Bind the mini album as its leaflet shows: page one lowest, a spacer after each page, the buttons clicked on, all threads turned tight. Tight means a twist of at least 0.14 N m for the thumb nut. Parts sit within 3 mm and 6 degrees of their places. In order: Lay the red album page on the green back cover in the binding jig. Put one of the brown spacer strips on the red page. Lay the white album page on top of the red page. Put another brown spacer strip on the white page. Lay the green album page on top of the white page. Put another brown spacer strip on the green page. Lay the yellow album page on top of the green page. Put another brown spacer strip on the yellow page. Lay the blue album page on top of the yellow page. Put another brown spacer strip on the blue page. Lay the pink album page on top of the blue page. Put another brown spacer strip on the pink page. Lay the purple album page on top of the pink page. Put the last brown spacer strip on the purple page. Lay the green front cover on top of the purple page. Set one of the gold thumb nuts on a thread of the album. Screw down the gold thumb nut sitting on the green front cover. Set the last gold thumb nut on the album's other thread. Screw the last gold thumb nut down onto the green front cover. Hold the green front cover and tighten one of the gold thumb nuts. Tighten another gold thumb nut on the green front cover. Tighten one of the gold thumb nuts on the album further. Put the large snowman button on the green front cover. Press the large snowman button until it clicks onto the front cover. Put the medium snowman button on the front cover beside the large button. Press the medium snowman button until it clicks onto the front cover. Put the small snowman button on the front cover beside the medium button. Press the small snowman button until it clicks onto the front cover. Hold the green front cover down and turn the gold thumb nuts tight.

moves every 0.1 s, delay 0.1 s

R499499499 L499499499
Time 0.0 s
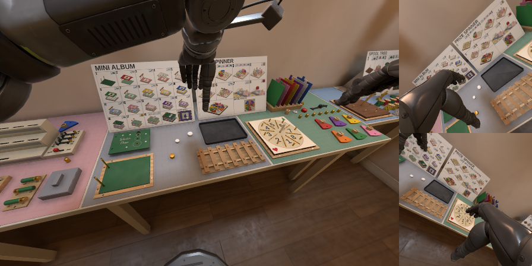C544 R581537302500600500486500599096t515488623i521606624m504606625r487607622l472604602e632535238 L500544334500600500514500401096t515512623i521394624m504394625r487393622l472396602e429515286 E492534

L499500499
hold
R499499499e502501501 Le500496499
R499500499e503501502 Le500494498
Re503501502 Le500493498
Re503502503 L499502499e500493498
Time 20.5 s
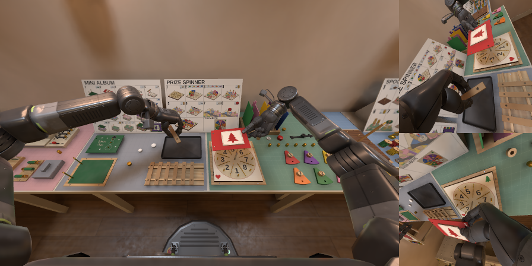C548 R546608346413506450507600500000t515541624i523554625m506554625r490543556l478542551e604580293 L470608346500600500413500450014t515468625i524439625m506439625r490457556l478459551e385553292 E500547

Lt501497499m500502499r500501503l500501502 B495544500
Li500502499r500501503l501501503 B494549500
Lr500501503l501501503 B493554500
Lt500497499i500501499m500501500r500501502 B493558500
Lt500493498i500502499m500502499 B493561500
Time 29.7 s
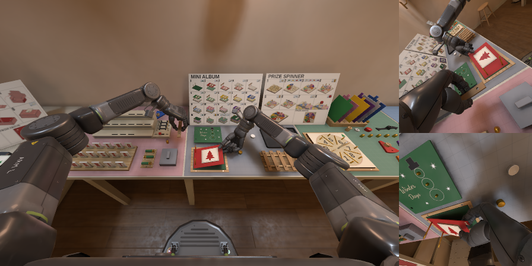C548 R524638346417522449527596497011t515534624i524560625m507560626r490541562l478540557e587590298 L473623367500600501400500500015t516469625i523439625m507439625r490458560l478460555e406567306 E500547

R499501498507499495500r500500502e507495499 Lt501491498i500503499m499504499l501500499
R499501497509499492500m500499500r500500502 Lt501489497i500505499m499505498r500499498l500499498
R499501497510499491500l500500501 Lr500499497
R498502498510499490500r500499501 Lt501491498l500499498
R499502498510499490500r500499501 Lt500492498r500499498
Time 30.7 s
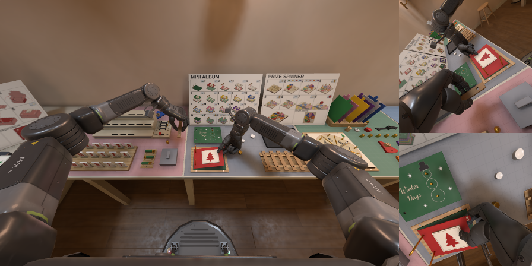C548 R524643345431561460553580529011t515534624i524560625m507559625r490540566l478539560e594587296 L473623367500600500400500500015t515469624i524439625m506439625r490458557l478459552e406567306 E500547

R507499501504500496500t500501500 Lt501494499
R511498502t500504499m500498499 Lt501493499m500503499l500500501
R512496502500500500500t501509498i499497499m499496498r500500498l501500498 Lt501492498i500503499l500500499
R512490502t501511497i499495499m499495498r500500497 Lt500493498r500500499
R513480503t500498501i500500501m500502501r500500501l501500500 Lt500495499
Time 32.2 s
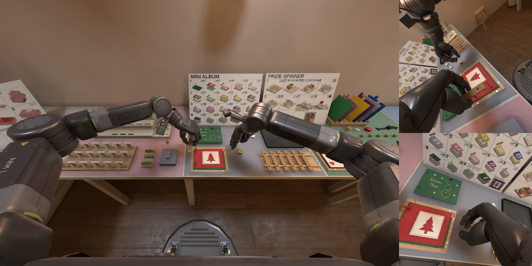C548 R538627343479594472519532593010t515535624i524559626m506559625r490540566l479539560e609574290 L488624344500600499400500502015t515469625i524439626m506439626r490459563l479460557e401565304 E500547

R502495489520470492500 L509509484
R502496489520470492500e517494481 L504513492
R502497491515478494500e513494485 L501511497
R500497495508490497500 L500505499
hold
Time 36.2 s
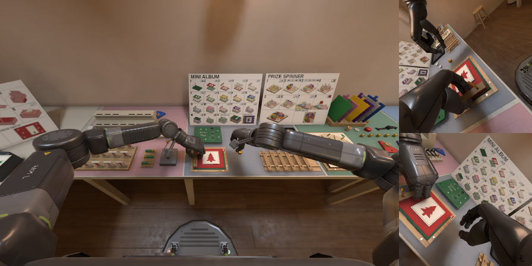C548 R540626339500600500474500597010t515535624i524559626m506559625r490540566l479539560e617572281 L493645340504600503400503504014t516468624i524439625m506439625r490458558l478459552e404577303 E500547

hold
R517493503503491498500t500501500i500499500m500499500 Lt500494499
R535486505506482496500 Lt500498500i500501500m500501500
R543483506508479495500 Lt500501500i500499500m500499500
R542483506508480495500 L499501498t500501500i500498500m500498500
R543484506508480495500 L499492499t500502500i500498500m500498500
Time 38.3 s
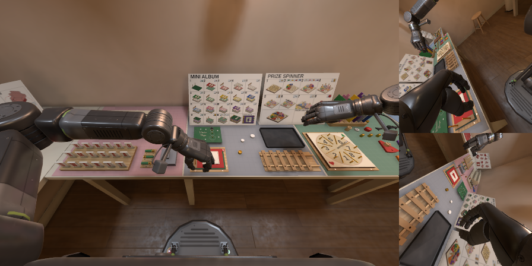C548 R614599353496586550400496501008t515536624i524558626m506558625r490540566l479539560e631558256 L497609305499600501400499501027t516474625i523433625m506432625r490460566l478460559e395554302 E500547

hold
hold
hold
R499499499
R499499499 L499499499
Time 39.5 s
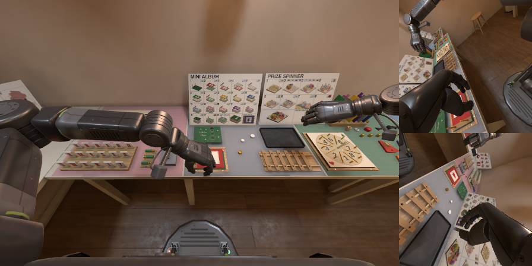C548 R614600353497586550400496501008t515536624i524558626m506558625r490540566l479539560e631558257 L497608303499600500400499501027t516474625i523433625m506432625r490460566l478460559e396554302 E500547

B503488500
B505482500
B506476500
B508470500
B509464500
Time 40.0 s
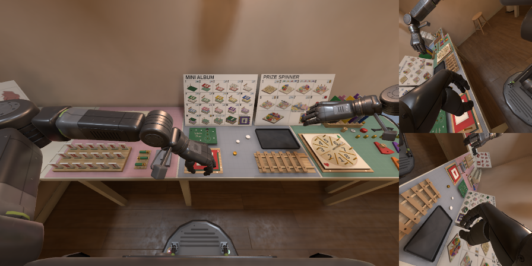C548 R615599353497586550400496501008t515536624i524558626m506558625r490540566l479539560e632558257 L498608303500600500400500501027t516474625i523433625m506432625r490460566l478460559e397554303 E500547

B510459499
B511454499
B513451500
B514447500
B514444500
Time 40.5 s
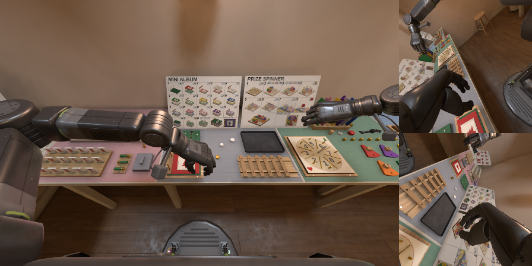C548 R615599353497586550400496501008t515536624i524558626m506558625r490540566l479539560e629558256 L498608303499600500400499501027t516474625i523433625m506432625r490460566l478460559e393554302 E500547

B514442499
B515440499
B516439500
B516437500
B516438499
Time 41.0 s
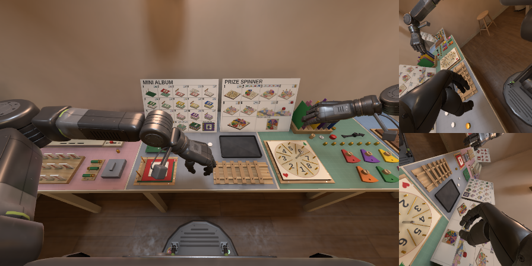C548 R614599353497586550400496501008t515536624i524558626m506558625r490540566l479539560e628558256 L498608303499600500400499501027t516474625i523433625m506432625r490460566l478460559e393554302 E500547

B515439499
B515440500
B515441500
B514444500
B513448500
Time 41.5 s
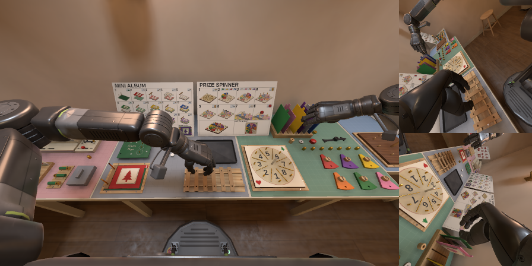C548 R614600353497586550400496501008t515536624i524558626m506558625r490540566l479539560e628558256 L497608303499600500400499501027t516474625i523433625m506432625r490460566l478460559e392554301 E500547

B512452499
B511456499
B510461500
B509466500
B507471500
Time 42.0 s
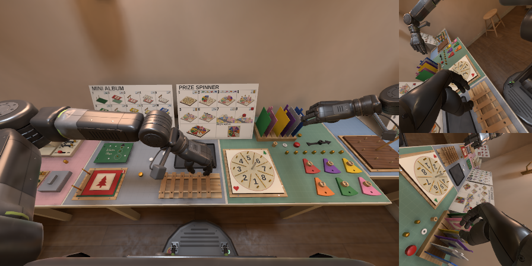C548 R614600353497586550400496501008t515536624i524558626m506558625r490540566l479539560e631558256 L497608303499600500400499501027t516474625i523433625m506432625r490460566l478460559e395554302 E500547

B506477500
B504483500
B502489500
hold
hold
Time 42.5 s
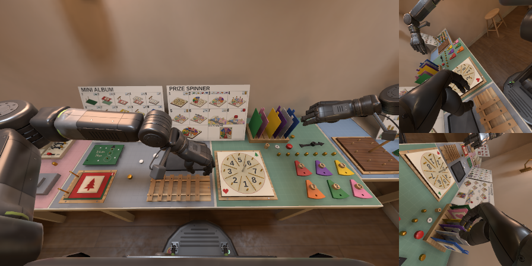C548 R614600353497586550400496501008t515536624i524558626m506558625r490540566l479539560e630558256 L497608303499600500400499501027t516474625i523433625m506432625r490460566l478460559e394554302 E500547

hold
hold
hold
hold
hold
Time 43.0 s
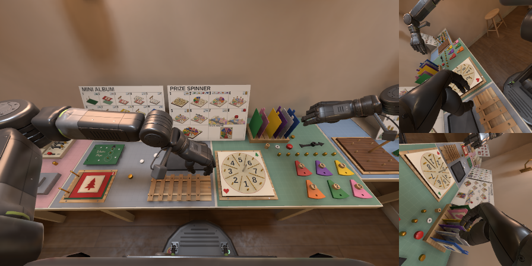C548 R614600353497586550400496501008t515536624i524558626m506558625r490540566l479539560e631558256 L497608303499600500400499501027t516474625i523433625m506432625r490460566l478460559e396554302 E500547

hold
hold
R497499519 L498519499
R497499538500499500500 L498540500
R495501547 L497548502
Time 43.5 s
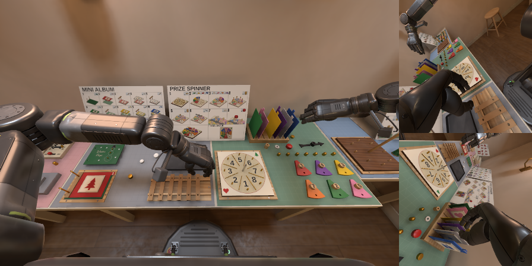C548 R614600362496586550400496500008t515536624i524558626m506558625r490540566l479539560e628559266 L497617303499600500400499501027t516474625i523433625m506432625r490460566l478460559e396559303 E500547

R496502546 L497548502500499499500t499500500
R496507535 L497547500e502527496
R497510522 L497543498e503522497
R499507509501500499500 L498525498
R499502502 L499508498
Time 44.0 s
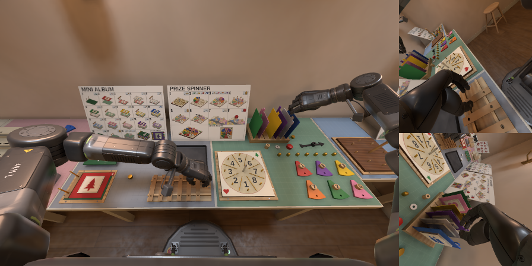C548 R613604377496587550400496500008t515536624i524558626m506558625r490540566l479539560e618561283 L496639303500600500400500500027t515474625i523433625m506432625r490460566l478460559e397570300 E500547

hold
L499499499
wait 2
L499499500
hold
R499498499 L499499500
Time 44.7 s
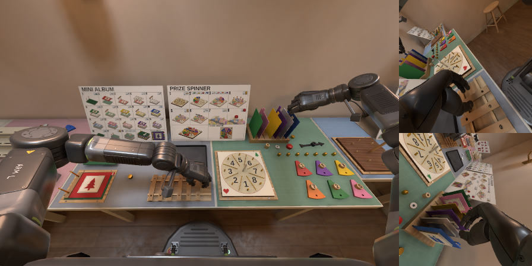C548 R612604378496586550400496500008t515536624i524558626m506558625r490540566l479539560e617562284 L496640303500600500400500500027t515474625i523433625m506432625r490460566l478460559e397571300 E500547

hold
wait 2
R498503499 L499506499
R498508500499500500500 L500512498499499500500
R498510500 L500512498
R498510500 L499508499
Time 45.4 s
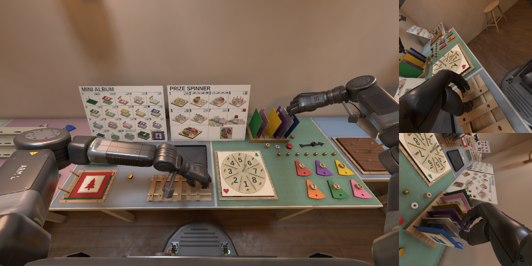C548 R612607378496587550400496500008t515536624i524558626m506558625r490540566l479539560e616562285 L496643303500600499400500499027t515474625i523433625m506432625r490460566l478460559e397573300 E500547

R499509500500500499500 L499507499
R499507499 L499506498
R499506498 L499503499
R499506498
R499506499
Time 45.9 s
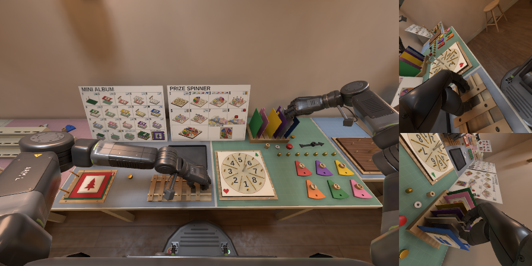C548 R612612378497587549400497500008t515536624i524558626m506558625r490540566l479539560e615565285 L496647303500600499400500499027t515474625i523433625m506432625r490460566l478460559e398575300 E500547

R498506499
R498503499
hold
hold
hold
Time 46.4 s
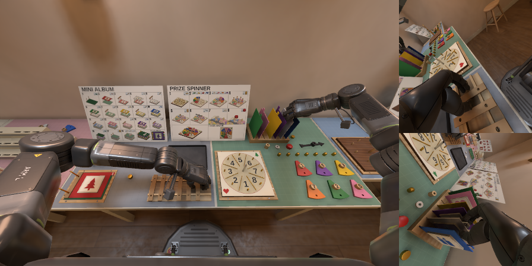C548 R612614378497587549400497500008t515536624i524558626m506558625r490540566l479539560e615566285 L496647303500600499400500499027t515474625i523433625m506432625r490460566l478460559e398575300 E500547

hold
Rt500505500i500494500m500495500 L499500499t500494500i500505500m500505500
hold
Rt500505500i500494500m500494500 Lt500494500i500505500m500505500
Ri500498499m500499499 Lt501496499i500502500m500502499
R499499499t500507497i499496498m500497498r500500499l500500499 Lt501491497i500504499m500504498r500499498l500500499
Rt501513495i498494497m499495497r500500497l500500497 Lt501486495i499506498m500506497r500500497l501500497
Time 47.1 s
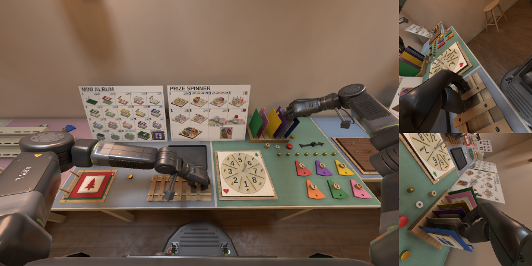C548 R612614378497587549400497500000t515538625i524553626m507554626r490540566l479539560e615566285 L496647303500600499400500499016t515468625i523437626m506437626r490460566l478460559e398576300 E500547

Rt502516493i498492496m499493496 Li499507498m500506498
Ri498492497r500500497l501500497 Lt501487496i499507498m500507498r500500497
Rr500500497l501501498 Li499508497r500500497l500500498
Rr500500497l501501498 Lt501487496m499507497l500500498
Rr500500497l500500498 Li499507498r500500497l500500498
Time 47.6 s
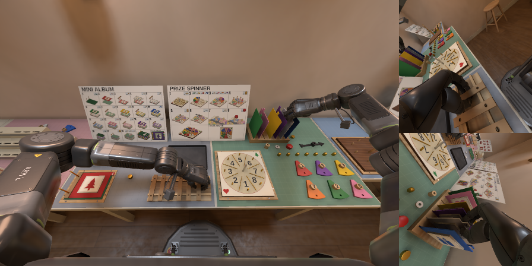C548 R612614378497587549400497500000t515540624i524553625m506553625r490540562l479540556e615566285 L496647303500600499400500499013t515466624i524439625m507438625r490460561l479460556e398576299 E500547

Lt501487496i499506498l500499498
Rr500500497l500500498
Lm500505498r500499498l500499498
R499493499 L499493499
R499484499r499501499l500501498e502491500 L499482499
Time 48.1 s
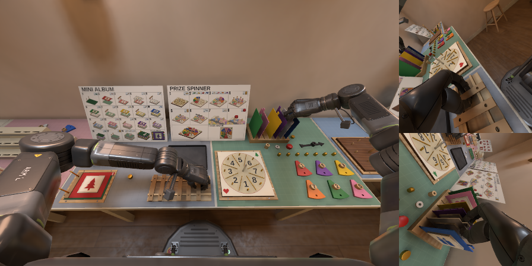C548 R612614378497587549400497500000t515540624i524553625m506553625r491540558l479540553e615566285 L496647303500600499400500499013t515467624i523439625m506438625r490460559l478459553e398576299 E500547

R499479497e505488497 L498474501m500506498r499499499l500499499
R499478495 L497473504500499500500
R499483483i498492497r500501499l500501499 L492473511500496500500
R499488465 L485472522500492500500r500499499l500500499
R500493451 L480473530500489500500
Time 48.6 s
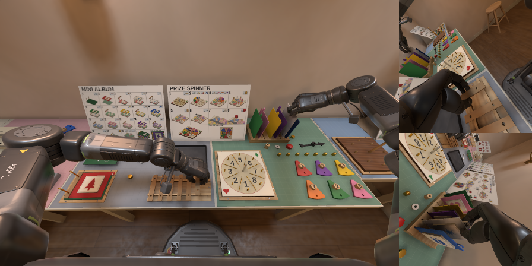C548 R612605375497587549400497500000t515541624i524553625m506553625r490541557l478541551e619562281 L495635305500600499400500496013t515467624i523438625m506438625r490459557l478458552e395568299 E500547

R498495447499501501500m500493497r500502499 L477473535500487500500
R493497450495504501500 L475475538500487500500e485481491
R487497457490510500500 L475476539500487500500
R480498468483517500500 L474476540500486500500
R473499483477523501500 L475476539500486500500
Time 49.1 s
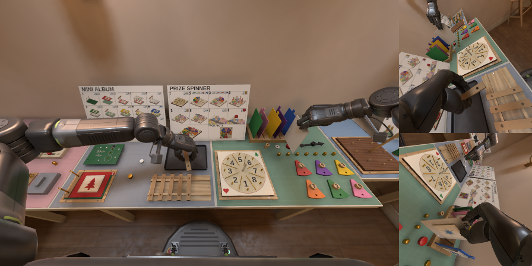C548 R610603350501590543400497508000t515541624i524553625m507553625r490543556l478542551e632558255 L483621325500600499404500473013t515467624i523439625m506438625r490458556l478458551e386559295 E500547

R470499495474527501500e496496517 L475476539500487500500
R469499501472529500500 L475475540501487500500
R470499503472529500500 L480481530501489500500
R471501503472529500500 L490490514
R471501503473529500500
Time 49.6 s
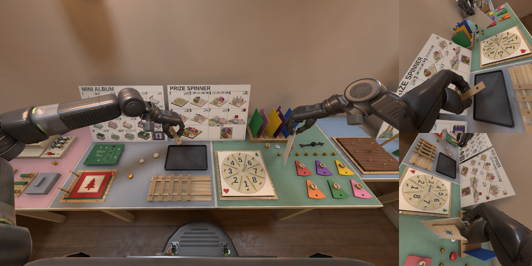C548 R594604344509599487419515556000t515541624i524553625m507553625r490543556l478542551e628557266 L470608346501600500413501450013t515467624i523439625m506438625r490458556l478458551e383554292 E500547

R472501502473528500500
R473501501473528499500
R473502501473528499500
R472502501473529500500
R473503501474528500500e482500523
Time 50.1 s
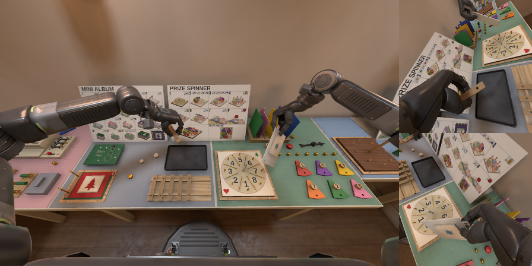C548 R578605343489579440455550574000t515541624i524553625m507553625r490543556l478542551e618557283 L470608346500600500413500450013t515467624i523439625m506438625r490458556l478458551e383554292 E500547

R474503500473528499500e482500521
R474503499473528499500e483503519
R474504498473528500500
R475503497473528500500
R475503497473528500500
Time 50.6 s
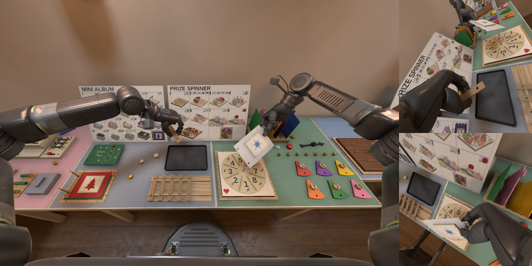C548 R563606343451543424490584553000t515541624i524553625m507553625r490543556l478542551e611560291 L470608346501600500413500450013t515467624i523439625m506438625r490458556l478458551e384554292 E500547

R474503496473529500500
R474503496473528500500
R474503495473528500500e501507498
R480502496479522499500
R490500498490511499500
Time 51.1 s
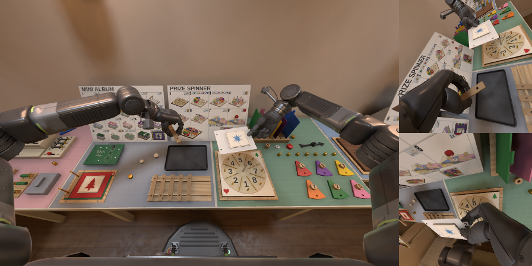C548 R549607342419511443506599510000t515541624i524553625m507553625r490543556l478542551e610564292 L470608346501600500413500450013t515467624i523439625m506438625r490458556l478458551e383554292 E500547

hold
hold
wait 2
R501499498
L501500498
hold
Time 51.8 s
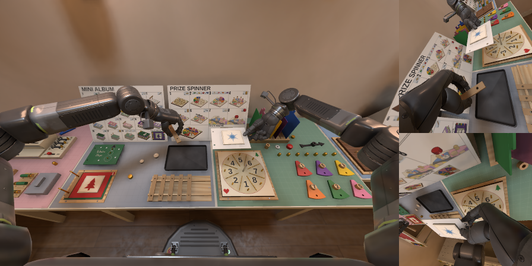C548 R546607342414507450507600500000t515541624i524553625m507553625r490543556l478542551e610564291 L470608346501600500413500450013t515467624i523439625m506438625r490458556l478458551e384554292 E500547

hold
hold
B500502500
B498507500
B496514500
L497498498500500500500 B495521500
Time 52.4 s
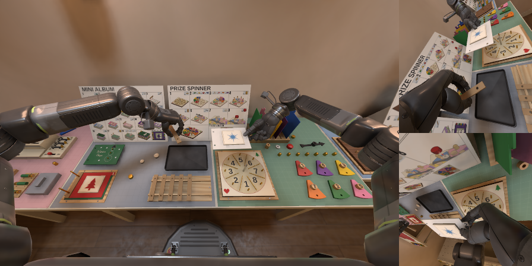C548 R546608342414506450507600500000t515541624i524553625m507553625r490543556l478542551e609564291 L470608345500600500413500450013t515467624i523439625m506438625r490458556l478458551e383554291 E500547

R496497498500500500500 B493528500
B491536500
B490542500
B489547500
B487552500
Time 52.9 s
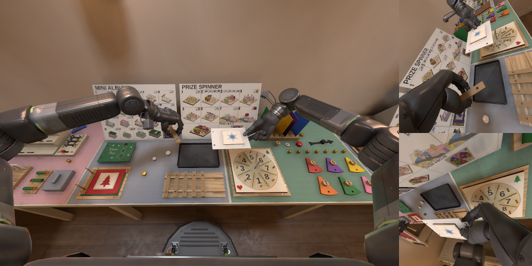C548 R546607342414506450507600500000t515541624i524553625m507553625r490543556l478542551e610564291 L470608345500600500413500450013t515467624i523439625m506438625r490458556l478458551e383554291 E500547

B486557499
L499499499 B485561499
B484564500
B483566500
B483568500
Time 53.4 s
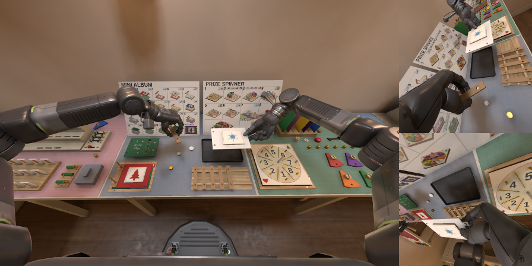C548 R546607342413506450507600500000t515541624i524553625m507553625r490543556l478542551e606564290 L470608345500600500413500450013t515467624i523439625m506438625r490458556l478458551e380554291 E500547

R500499499 B483568500
B484567500
B484567500
Rt503514495 Lt502488496r500499500 B484566499
B484563499
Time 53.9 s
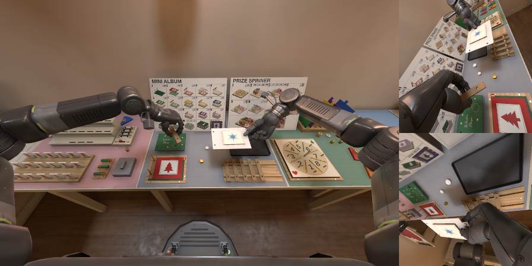C548 R546607342414506450507600500000t515541624i524553625m507553625r490543556l478542551e607564290 L470608346500600500413500450013t515467624i523439625m506438625r490458556l478458551e380554291 E500547

B485559500
B486556500
B488550500
B489546500
Lt501487496i499507498 B490539500
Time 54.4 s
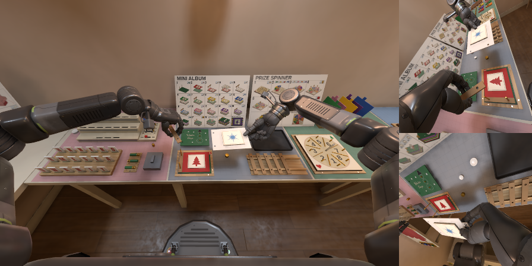C548 R547607342413506450507600500000t516540624i524553625m507553625r490543556l478542551e611564291 L470608346500600500413500450013t515467624i523439625m506439625r490457556l478458551e384554292 E500547

B492533500
B494526500
B495519500
B497512500
hold
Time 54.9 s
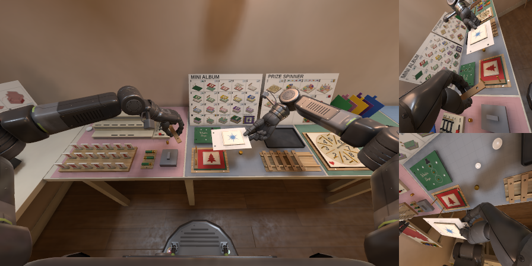C548 R547607342414506450507600500000t516540624i524553625m507553625r490543556l478542551e611564291 L471608346501600500413500450013t515467624i523439625m506439625r490457556l478458551e385554292 E500547

hold
hold
hold
hold
hold
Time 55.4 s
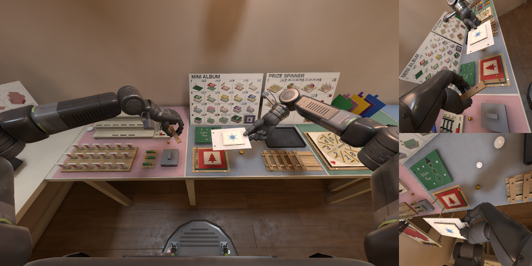C548 R546607342414506450507600500000t516540624i524553625m507553625r490543556l478542551e610564291 L470608345500600500413500450013t515467624i523439625m506439625r490457556l478458551e383554292 E500547

hold
hold
hold
R483515499500500499500 L502506509500507500500
R467530500500500498500 L504513519500514500500
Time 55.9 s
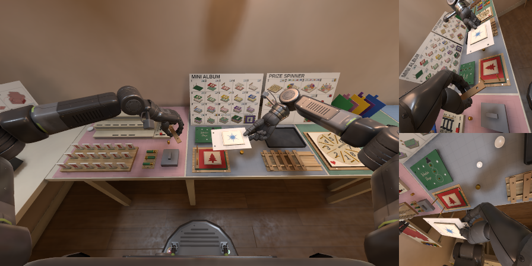C548 R544610342413507450508600500000t516540624i524553625m507553625r490543556l478542551e609565292 L471609347500600500411500454013t515467624i523439625m506439625r490457556l478458551e385555293 E500547

R463536501 L504516524500517500500
R468533501500501498500 L504515524501517500500t500488496i499506498
R475528499 L504515522501517500500
R484522498 L504514521501516500500
R492513498 L505515522501516500500
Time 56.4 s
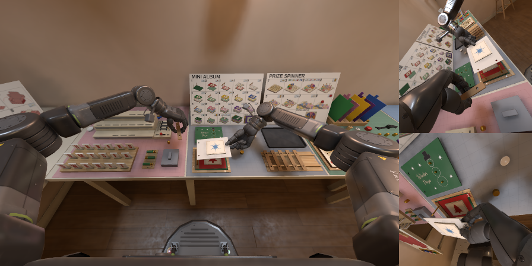C548 R529626342414509451510599500000t516540624i524553625m507553625r490543556l478542551e602573296 L473618359500600500402500481013t515467624i523439625m506438625r490457556l478458551e395561300 E500547

L505514521501516500500t501487496
L503508513501510500500
hold
L499499499
L499499498500500500500
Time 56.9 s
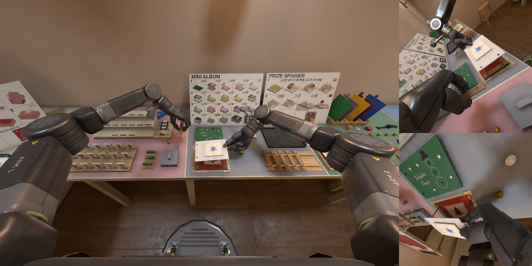C548 R528628342413509451510599500000t516540624i524553625m507553625r490543556l478542551e600575297 L474623366500600500400500499013t514467624i523439625m506438625r490457556l478458551e406567306 E500547

hold
hold
R500501499
R500502499
R499503499499500501500
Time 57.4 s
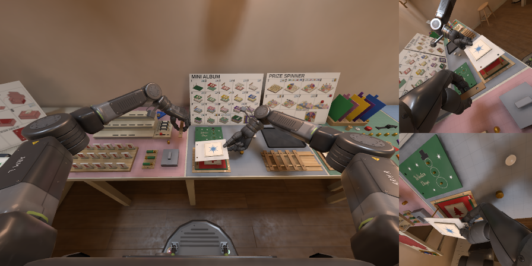C548 R528629342413509451510599500000t516540624i524553625m507553625r490543556l478542551e600575297 L474623366500600500400500499013t514467624i523439625m506438625r490457556l478458551e406567306 E500547

R499503500
R499503500
R500503499
R500504498t501515494e498499502
R500504499
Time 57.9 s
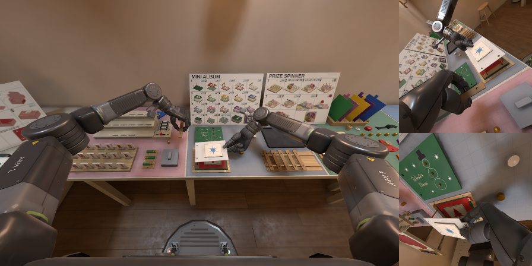C548 R528632342413507451509600499000t516540624i524553625m507553625r490543556l478542551e598576297 L474623366500600500400500499013t514467624i523439625m506438625r490457556l478458551e406567306 E500547

R500504500
R500504499
hold
R499500499
hold
